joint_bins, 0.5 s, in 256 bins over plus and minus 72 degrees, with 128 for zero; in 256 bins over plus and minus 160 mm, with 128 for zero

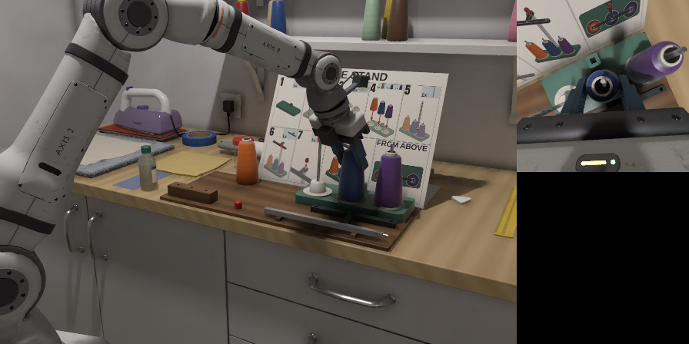R joints 41 28 84 3 39 -5, 584 -441 113, 38 -29 -88, -60 -80 0, 44. Torso joints 414. Camera -449 -511 421, 92 24 -31, 25 -97 -1

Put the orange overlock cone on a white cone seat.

128 128 128 128 128 128 133 128
